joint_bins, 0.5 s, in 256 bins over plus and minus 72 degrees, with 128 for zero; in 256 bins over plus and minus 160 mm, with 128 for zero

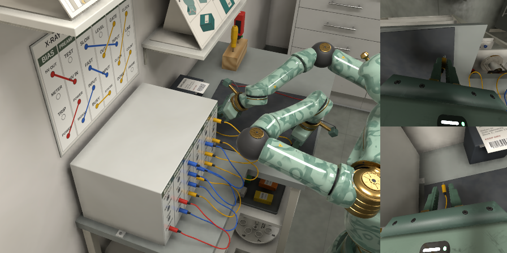R joints 120 8 -112 82 -141 61 -115, 707 23 917, 74 17 -65, 22 -98 0, 26. L joints 114 12 -89 125 -127 111 72, 379 0 900, 18 0 -98, 7 100 1, 12. Torso joints 189. Base. Camera 106 1082 1891, 42 -64 -65, -84 -55 0

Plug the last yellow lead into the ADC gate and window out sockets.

126 126 128 126 127 127 129 59 128 128 128 128 128 128 128 0 128 128 128 128
